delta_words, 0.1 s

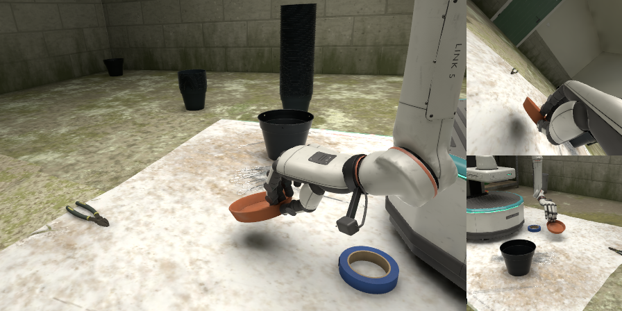R 88 376 609, -21 86 46, -67 -47 58, 0, tips 22 60 173, 30 82 178, 6 81 177, -18 80 172, -39 81 155. Camera 503, -2 39 92, 100 5 0

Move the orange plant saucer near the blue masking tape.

R right 29 down 1 near 49 cw 1 tipright 1t501524489i499478491m501489494r500499500l500500500
